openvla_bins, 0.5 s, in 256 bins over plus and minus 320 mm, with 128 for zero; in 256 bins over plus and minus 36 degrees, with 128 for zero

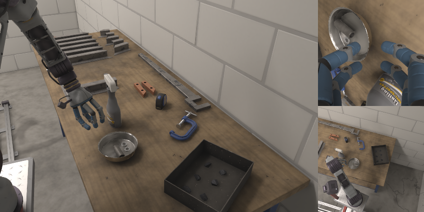R -250 66 1043, 45 86 24, -73 20 65, 31, tips 18 -24 147, 18 24 147, -18 24 147, -18 -24 146. Base. Camera 1623, 0 -84 -55

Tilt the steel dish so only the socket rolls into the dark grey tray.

133 135 128 128 128 128 64 128 128 128 128 128 128 128 128 128 128 128 128 128 128 128
